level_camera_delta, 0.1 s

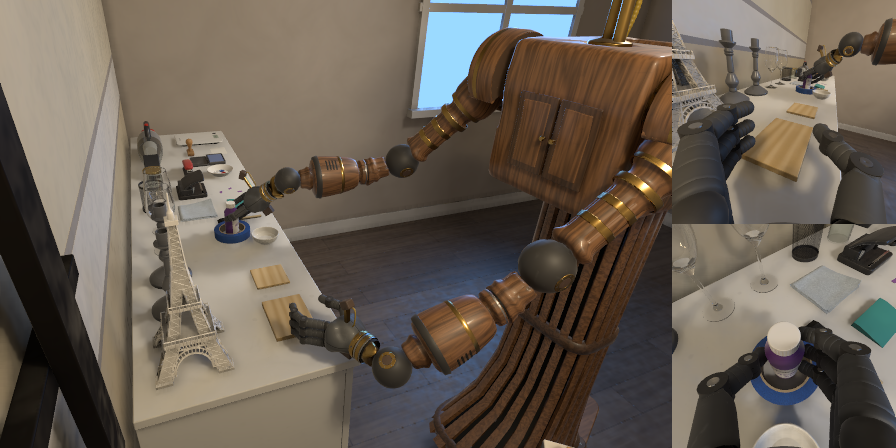R -301 632 1231, -76 60 23, 27 -2 96, 36, tips 0 -26 144, 23 23 146, 0 27 147, -23 23 146. L -36 627 775, -70 0 71, 71 0 70, 67, tips 0 43 145, 23 -42 147, 0 -42 147, -23 -42 147. Camera 707, 2 47 88, 100 -3 0

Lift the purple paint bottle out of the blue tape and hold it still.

R500496500500500500485t500511497i500496499m500491498r500494499 L500500500500500500501t500500500i500499500m500499500r500499500
